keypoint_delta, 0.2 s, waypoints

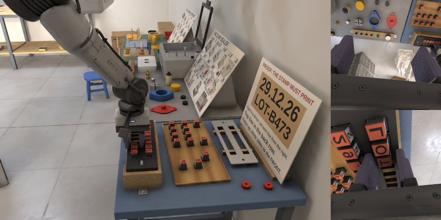R -95 466 664, 0 100 0, -100 0 -9, 33. L 135 64 1084, 0 100 0, 3 0 -100, 94. Base. Camera 546, 0 48 88, 100 0 0

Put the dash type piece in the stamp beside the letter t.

R500498500500501500500501500 L500500500 B500500500
